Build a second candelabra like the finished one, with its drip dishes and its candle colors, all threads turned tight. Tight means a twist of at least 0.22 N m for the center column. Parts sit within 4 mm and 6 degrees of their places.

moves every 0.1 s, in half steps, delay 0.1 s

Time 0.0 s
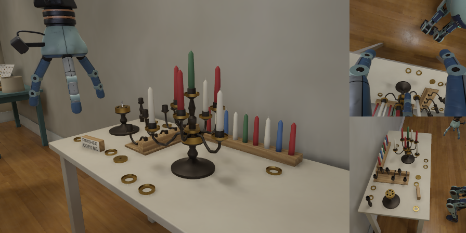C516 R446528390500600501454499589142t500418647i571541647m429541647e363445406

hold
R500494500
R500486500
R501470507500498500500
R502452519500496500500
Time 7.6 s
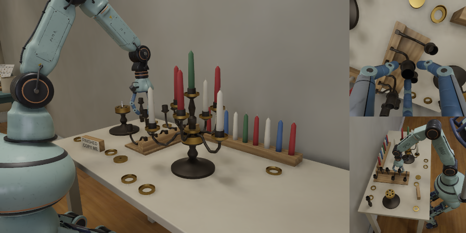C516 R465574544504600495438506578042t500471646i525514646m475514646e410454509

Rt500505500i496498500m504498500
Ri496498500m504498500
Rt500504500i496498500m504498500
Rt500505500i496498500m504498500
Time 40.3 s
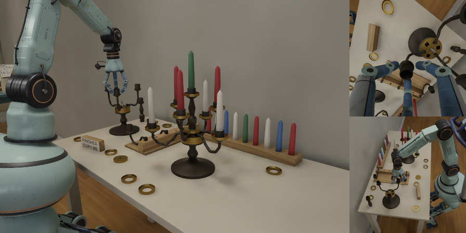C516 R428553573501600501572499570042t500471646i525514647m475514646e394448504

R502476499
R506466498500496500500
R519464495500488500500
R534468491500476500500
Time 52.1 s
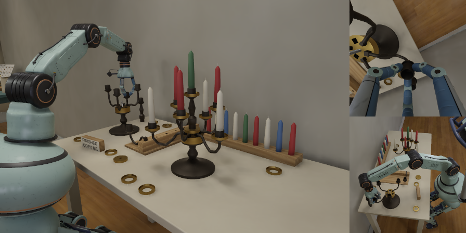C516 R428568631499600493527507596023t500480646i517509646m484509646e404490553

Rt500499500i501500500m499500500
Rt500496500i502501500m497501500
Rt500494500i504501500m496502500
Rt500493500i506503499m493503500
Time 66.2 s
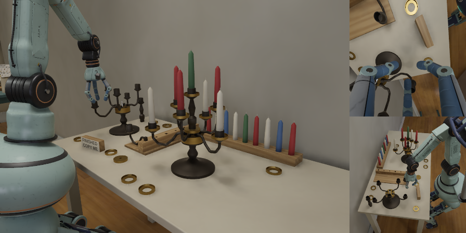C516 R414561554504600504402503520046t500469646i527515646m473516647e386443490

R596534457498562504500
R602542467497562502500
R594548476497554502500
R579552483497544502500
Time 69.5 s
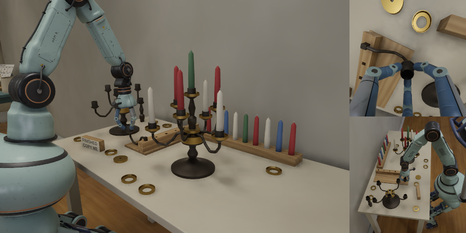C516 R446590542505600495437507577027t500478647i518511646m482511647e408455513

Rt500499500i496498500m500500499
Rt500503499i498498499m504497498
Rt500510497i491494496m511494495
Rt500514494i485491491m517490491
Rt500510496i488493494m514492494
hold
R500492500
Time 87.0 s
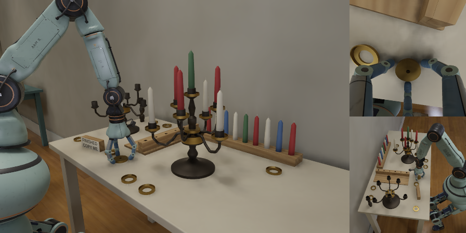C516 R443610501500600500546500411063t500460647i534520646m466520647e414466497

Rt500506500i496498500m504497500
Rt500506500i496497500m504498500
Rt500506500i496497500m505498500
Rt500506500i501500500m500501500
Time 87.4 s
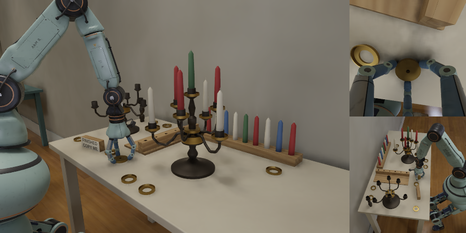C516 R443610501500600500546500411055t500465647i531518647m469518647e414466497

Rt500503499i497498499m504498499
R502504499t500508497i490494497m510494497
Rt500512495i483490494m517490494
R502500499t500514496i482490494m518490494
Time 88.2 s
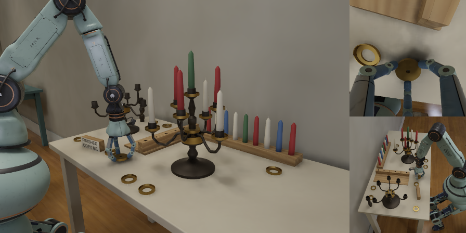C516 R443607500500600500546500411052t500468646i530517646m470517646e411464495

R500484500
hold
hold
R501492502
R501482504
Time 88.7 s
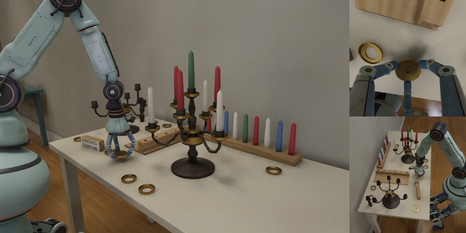C516 R443605500500600500546500411052t500468646i530517646m470517646e410462495

R501468514
R503452526i482492494
R505432545
R506420559
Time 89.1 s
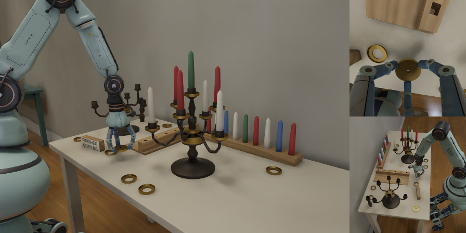C516 R444596505500600500546500411052t500468646i530517646m470517646e401457493

R507412573
R509406582
R511406584
R509406585500500500500
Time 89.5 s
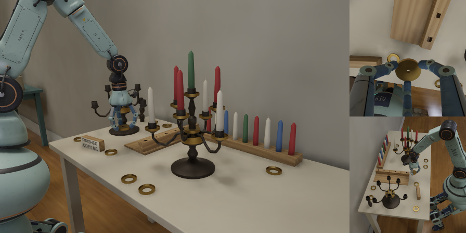C516 R445576521500600499546499411052t500468646i529518646m470517646e390452492

R509406585
R509406588500502500500i483491494m519491493
R508412591
R504424594
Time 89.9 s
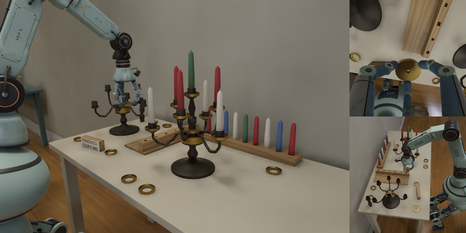C516 R447555540501600499545499411052t500468646i529518646m470517646e387451494

R499440601
R492460609
R487480615
R481496620
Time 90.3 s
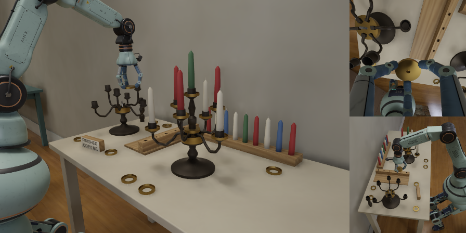C516 R446543562501600499545499411052t500468646i530517646m470517646e391457504

R473514614
R463528601
R452546584
R447558568
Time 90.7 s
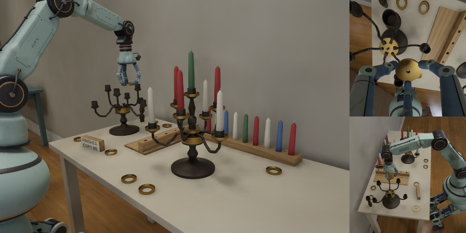C516 R439547586500600498545498411052t500468646i530517646m470517646e393466517

R449566548500500500500
R458564531
R473552517
R486540508
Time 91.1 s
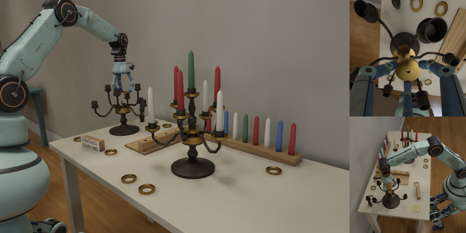C516 R429561596500600498545498411052t500468646i530517646m470517646e392471524

R495526504
R500514500
Ri482491494m519492494
hold
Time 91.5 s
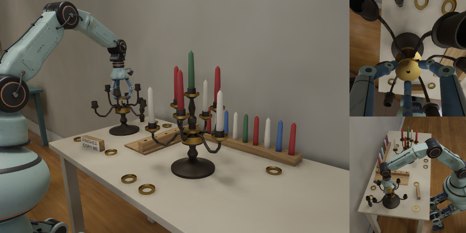C516 R428566596500600498545498411052t500468646i530517646m470517646e392472525

hold
R499500498
R500502497
R500504497
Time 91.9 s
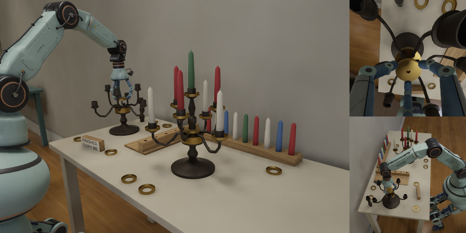C516 R428566596500600498545498411052t500468646i530517646m470518646e392472525

R502506499
R500508500
R500506500
R500506500
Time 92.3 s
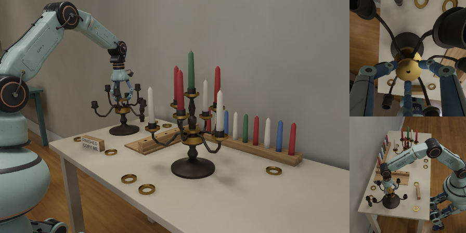C516 R428568596500600498545498411052t500468646i530517646m470518646e392473525

R500506500
R500508500
R500510500
R500512500i481492493
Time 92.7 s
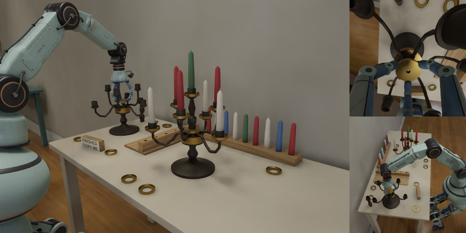C516 R428570596500600498545498411052t500468646i530517646m470518646e392473526

R499512498
R499512498
R500510500
R500510500
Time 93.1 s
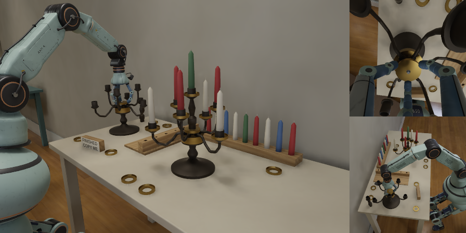C516 R428572596500600498545498411052t500468646i529518646m470518646e393474526

R500508500
R500508500
R500498500
R500498500
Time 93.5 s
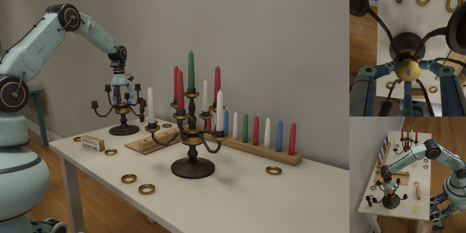C516 R428573596500600498545498411052t500468646i529518646m470518647e393474527

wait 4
Rt500507498i488495496m513494496
Rt500502499i497499499m503499499
Rt500498500i501501500m499501500
Rt500496500i503502500m497502500
Rt500493500i505503500m495503500
Rt500492500i507503500m494503500
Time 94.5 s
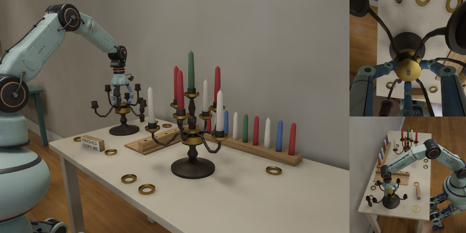C516 R428573596500600498545498411057t500465646i532520646m467519647e393474527

Ri504501500m496502500
hold
R500498500
R500490500
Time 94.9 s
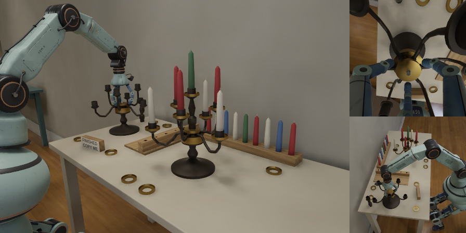C516 R428573596500600498545498411069t500458646i537521646m463522647e393474526

R500478500
R497462500502500499500
R493452501
R488452502501498502500
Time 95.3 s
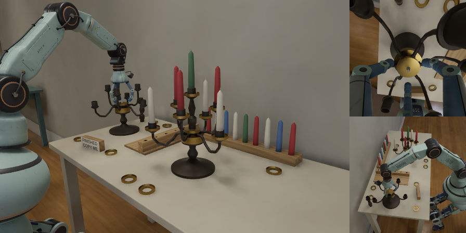C516 R428567596501600499545499411069t500458646i537521646m463522647e391471524

R485462504501496502500
R485482504
R487500503503498500500
R491514502
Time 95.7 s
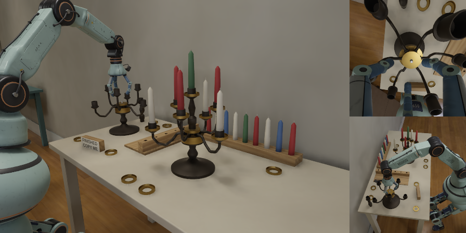C516 R425560596500600500547500412069t500458646i537521646m463522647e389469522

R496520501
hold
R500504500
hold
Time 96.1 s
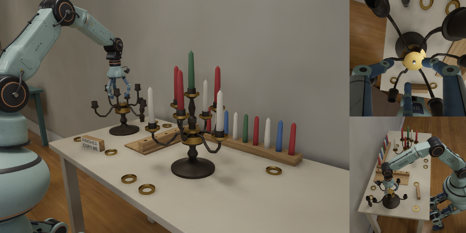C516 R424563597500600501547501412069t500458646i537521646m463522647e390469523

hold
R501498502
R501490502e500490500
R500476500e500476500
R501462502e500462500
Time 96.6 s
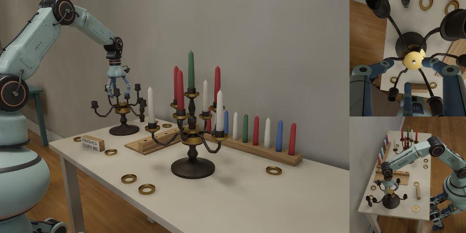C516 R424561597500600501547501412069t500458646i537521646m463522647e390467523

R501450502e499454498
R501444502e499450498
R500448500e499452498
R500454500e500454500
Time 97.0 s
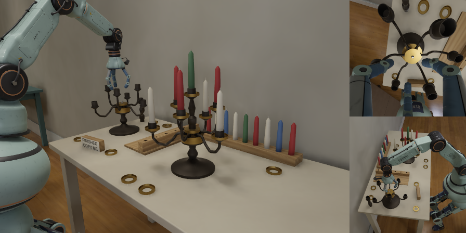C516 R424549597500600501547501412069t500458646i537521646m463522647e389457523

R501460502e501454502
R501458502e500450503
R501456502502500499500e500446503
R501458502e500446503
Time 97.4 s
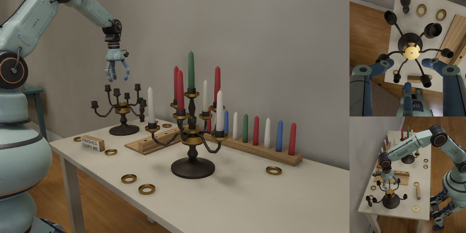C516 R424539597501600501547501412069t500458646i537521646m463522647e390446523

R500460500e502448506
R499464498e503448507
R499476498498500501500e504450512
R498494497e504468512
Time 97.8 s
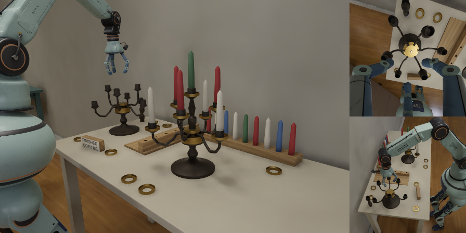C516 R424531597501600501547501412069t500458646i537521646m463522647e390434524

hold
R498506494
R498494494
hold
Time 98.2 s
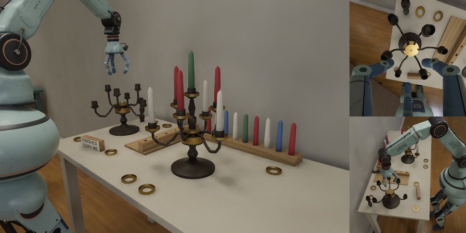C516 R424532596500600501547501412069t500458646i537521646m463522647e391433525

hold
hold
B502500500
B503499500
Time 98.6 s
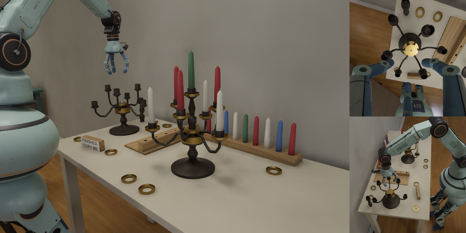C516 R424532597500600501547501412069t500458646i537521646m463522647e391433525

B504499500
B505499500
B507499500
B508499500
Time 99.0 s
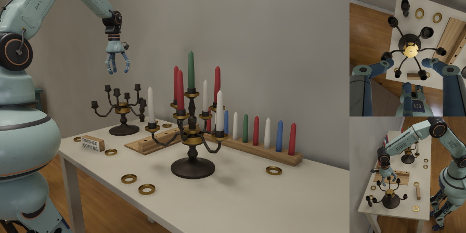C516 R426532599500600501547501412069t500458646i537521646m463522647e392433527

B509498500
B509498499
B510498499
B510498500
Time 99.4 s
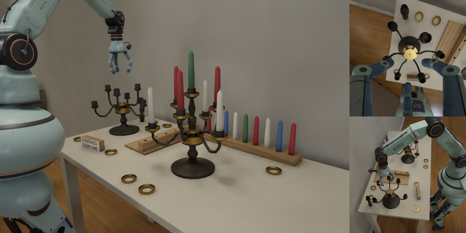C516 R429532601500600501547501412069t500458646i537521646m463522647e395433530

B510498500
B510498500
B510498500
B509498500
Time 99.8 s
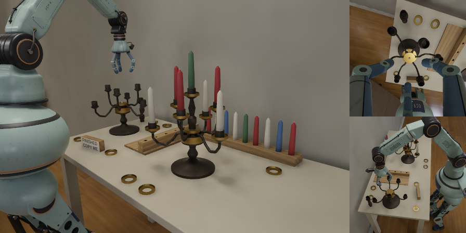C516 R432532605500600501547501412069t500458646i537521646m463522647e398433533

B508498500
B508499500
B507499500
B506499499
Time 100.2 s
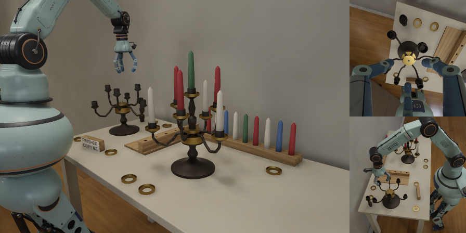C516 R434532608500600501547501412069t500458646i537521646m463522647e400433536

B505499499
B503499500
B502499501
hold
